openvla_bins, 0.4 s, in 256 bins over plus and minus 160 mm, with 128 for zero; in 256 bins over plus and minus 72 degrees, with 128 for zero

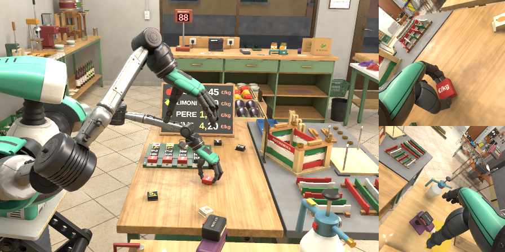R 1 -17 948, -2 94 35, 100 2 -1, 96, tips 15 -12 123, 21 106 124, 4 106 125, -13 107 122, -28 104 102. L 82 220 1568, -1 94 35, -91 -15 38, 39, tips 15 -19 124, 24 -73 125, 6 -73 125, -10 -40 62, -21 -39 56. Base. Camera 775, 2 -94 -35

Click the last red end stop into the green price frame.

128 128 128 128 128 128 255 128 128 128 128 128 128 128 128 128 128 128 128 128 128 128 125 95 126 128 122 126 63 128 128 128 128 128 128 128 128 128 128 128 126 128 129 127 128 128 128
